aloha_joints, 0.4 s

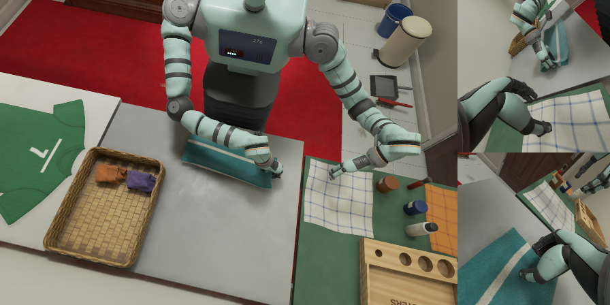R joints 73 5 -60 75 82 -78 15, 434 175 14, -1 -11 -99, 12 99 -11, 24, tips 13 18 105, 18 58 105, 4 51 105. L joints 22 49 25 105 132 -133 5, 430 394 128, 1 0 -100, -49 87 0, 50, tips 12 -8 105, 18 -70 105, 4 -71 105. Torso joints 203. Base. Camera 793 36 883, -42 -3 -91, -19 98 6
[0.386, 0.862, 0.429, 1.834, 2.296, -2.320, 0.095, 0.61, 0.012, -0.008, 0.105, 0.018, -0.070, 0.105, 0.004, -0.071, 0.105, 1.266, 0.090, -1.050, 1.310, 1.438, -1.368, 0.254, 0.30, 0.013, 0.018, 0.105, 0.018, 0.058, 0.105, 0.004, 0.051, 0.105, 0.203, 0.000, 0.000, 0.000]

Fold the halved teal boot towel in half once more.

[0.387, 0.862, 0.428, 1.833, 2.297, -2.321, 0.095, 0.62, 0.013, -0.008, 0.105, 0.018, -0.071, 0.105, 0.004, -0.071, 0.105, 1.258, 0.098, -1.054, 1.318, 1.436, -1.368, 0.253, 0.03, 0.012, 0.025, 0.104, 0.018, 0.051, 0.105, 0.004, 0.044, 0.105, 0.203, 0.000, 0.000, 0.000]
